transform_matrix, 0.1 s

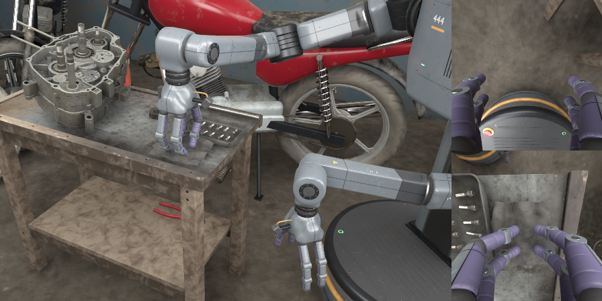R 726 -207 681, 0 0 -100, 70 71 0, 26, tips 22 -23 176, 22 22 176, -22 22 176, -22 -23 176. L 452 5 375, 0 0 -100, 0 -100 0, 151, tips 22 88 176, 22 -88 176, -22 -88 176, -22 88 176. Camera 943 741 1248, -29 -80 -52, -94 33 2
right matrix: -0.711 0.703 -0.003 0.726 0.703 0.711 0.000 -0.207 0.001 -0.002 -1.000 0.681; gripper: 0.026; thumb: 0.022 -0.023 0.176; index: 0.022 0.022 0.176; middle: -0.022 0.022 0.176; ring: -0.022 -0.023 0.176
left matrix: 1.000 0.000 0.000 0.452 0.000 -1.000 0.000 0.005 0.000 0.000 -1.000 0.375; gripper: 0.151; thumb: 0.022 0.088 0.176; index: 0.022 -0.088 0.176; middle: -0.022 -0.088 0.176; ring: -0.022 0.088 0.176

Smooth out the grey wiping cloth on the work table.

right matrix: -0.711 0.704 -0.001 0.726 0.704 0.711 -0.001 -0.207 0.000 -0.001 -1.000 0.680; gripper: 0.027; index: 0.022 0.023 0.176; middle: -0.022 0.024 0.176; ring: -0.022 -0.024 0.176
